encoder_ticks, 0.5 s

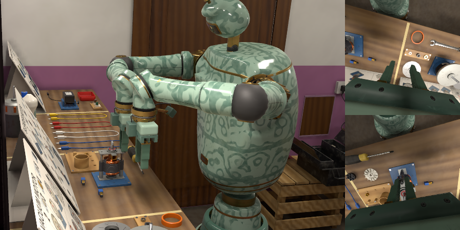R joints 96 13 -87 98 123 -113 123, 448 -1 116, 1 0 -100, 1 100 0, 14. L joints 120 53 -106 113 133 -103 90, 462 246 170, 0 1 -100, 0 100 1, 41. Torso joints 277. Base. Camera 828 1399 682, -34 -89 -30, -94 34 7
3142,2196,1053,3166,3450,763,3444,14,3408,2647,839,3329,3557,873,3074,41,277,0,0,2048

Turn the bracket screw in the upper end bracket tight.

3140,2230,1053,3191,3445,771,3430,12,3408,2643,839,3327,3558,873,3075,41,276,0,0,2050
